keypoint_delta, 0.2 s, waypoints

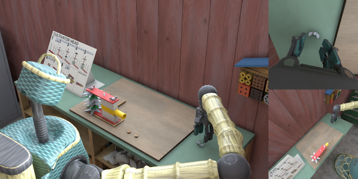R 302 1139 1359, -1 100 -1, -55 0 83, 54. Camera 1194, -2 54 84, 100 3 0

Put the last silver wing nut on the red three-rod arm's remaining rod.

R502503499502499499500499498
